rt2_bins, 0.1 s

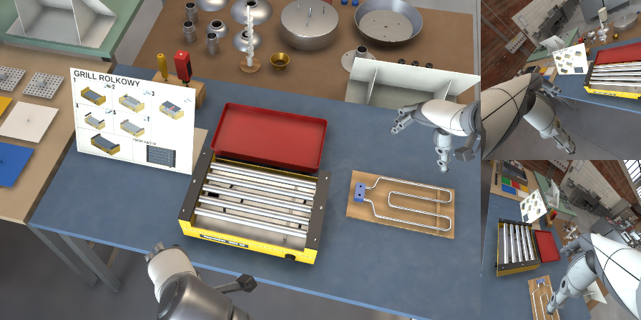R 555 -232 519, 0 0 -100, 100 0 0, 104, tips 9 -10 133, 25 112 135, 7 113 135, -11 113 131. L 577 298 492, 0 0 -100, -100 0 0, 104, tips 9 10 133, 25 -112 135, 6 -113 135, -11 -113 131. Base. Camera 297 321 1280, 48 -26 -84, -53 -84 -4

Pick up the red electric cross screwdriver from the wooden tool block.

0 128 128 128 128 128 128 0 128 128 128 128 128 128 128 128 128 128 128 128 128 128 128 128 128 128 0 128 128 128 128 128 128 128 128 128 128 128 128 138 148 122
